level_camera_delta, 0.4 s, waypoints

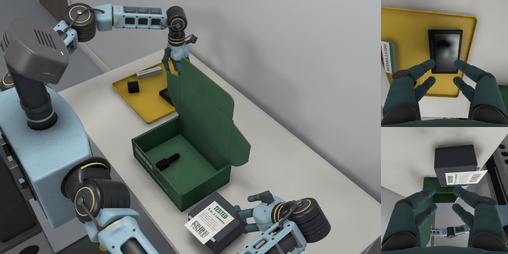R 150 856 545, -41 72 56, -80 0 -59, 29, tips 19 -23 131, 19 23 131, -19 23 131, -19 -23 131. L -43 913 1166, -1 100 -2, 65 -1 -76, 32, tips 19 24 131, 19 -24 131, -19 -25 131, -19 25 131. Base. Camera 1020, 1 72 70, 100 -1 0

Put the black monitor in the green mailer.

R499500500t500500500i500500500m500500500r500500500 L507502504501500499500t500500500i500499500m500500500r500500500 B500500500
